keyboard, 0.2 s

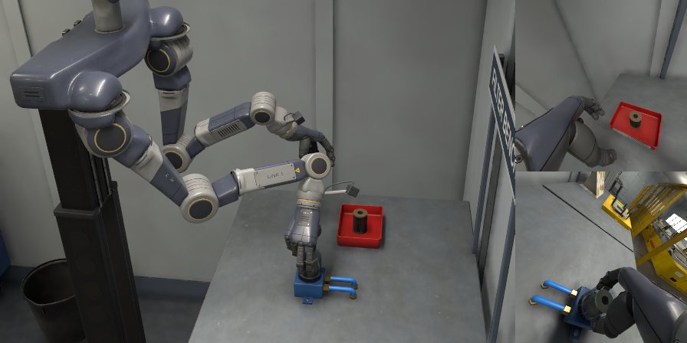R 72 1076 1328, 1 100 0, -33 0 -94, 50, tips 9 14 124, 25 78 125, 7 79 125, -10 43 56, -22 42 51. L 116 978 1618, 22 93 -29, -78 0 -62, 65, tips 15 -7 125, 24 -86 126, 6 -87 126, -10 -41 65, -22 -39 60. Base. Camera 2014, -3 52 85, 100 5 0

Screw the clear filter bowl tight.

R> e13 x16 thumb 2 -1 0 middle 0 -1 -1 L> s1
